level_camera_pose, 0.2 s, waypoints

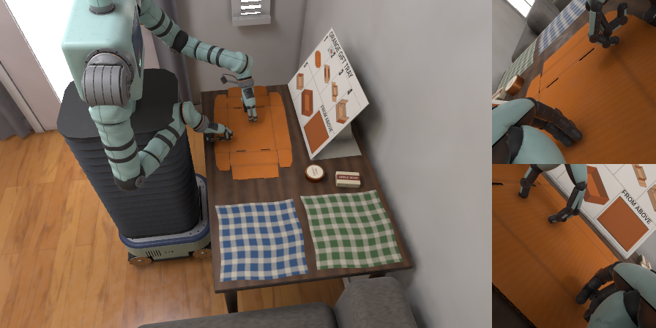R -106 1055 917, 8 100 1, 99 -8 5, 23, tips 13 15 91, 14 64 91, 5 37 62. L 1 1048 1048, 0 100 0, -38 0 93, 45, tips 13 -10 105, 18 -65 105, 3 -70 105. Base. Camera 1063, -1 79 61, 100 1 0
R474764479508600501599492505023t500500500i500500500m500500500 L500762512500600500462500593045t500500500i500500500m500500500 B500500500

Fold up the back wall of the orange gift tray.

R474762479508600501599492505022 L500763512500600500462500593042t500498500i500498500m500502500
